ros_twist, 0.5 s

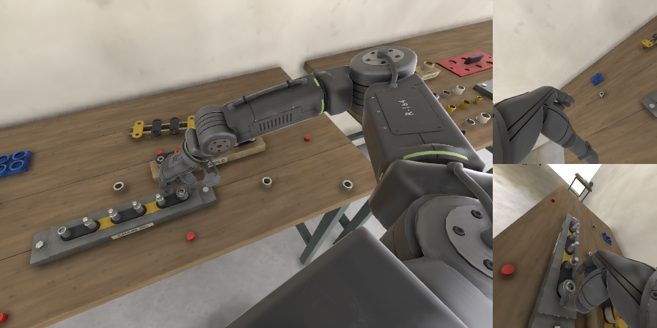R 451 -73 54, 1 0 -100, 50 87 1, 22, tips 13 15 104, 12 62 105, 6 37 57, -8 35 50, -18 34 46. L 476 401 302, 0 0 -100, -100 0 0, 81, tips 13 10 103, 18 -89 104, 3 -90 105, -11 -90 102, -24 -88 86. Base. Head -33 51. Camera 117 -40 526, 52 -34 -78, -54 -84 0

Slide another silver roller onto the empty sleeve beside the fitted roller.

right_twist: {linear: {x: -0.054, y: -0.168, z: 0.049}, angular: {x: 0.00, y: 0.00, z: 0.00}}
right_gripper: {position: 0.023}
right_thumb: {thumb_x: 0.000, thumb_y: 0.000, thumb_z: 0.000}
right_index: {index_x: 0.000, index_y: 0.000, index_z: 0.000}
right_middle: {middle_x: -0.002, middle_y: -0.001, middle_z: 0.006}
right_ring: {ring_x: 0.000, ring_y: -0.003, ring_z: 0.009}
right_little: {little_x: 0.002, little_y: -0.002, little_z: 0.005}
left_twist: {linear: {x: 0.000, y: 0.000, z: 0.000}, angular: {x: 0.00, y: 0.00, z: 0.00}}
left_gripper: {position: 0.081}
left_thumb: {thumb_x: 0.000, thumb_y: 0.000, thumb_z: 0.000}
left_index: {index_x: 0.000, index_y: 0.000, index_z: 0.000}
left_middle: {middle_x: 0.000, middle_y: 0.000, middle_z: 0.000}
left_ring: {ring_x: 0.000, ring_y: 0.000, ring_z: 0.000}
left_little: {little_x: 0.000, little_y: 0.000, little_z: 0.000}
cmd_vel: {linear: {x: 0.000, y: 0.000}, angular: {z: 0.000}}
head: {pan: 0.00, tilt: 0.00}
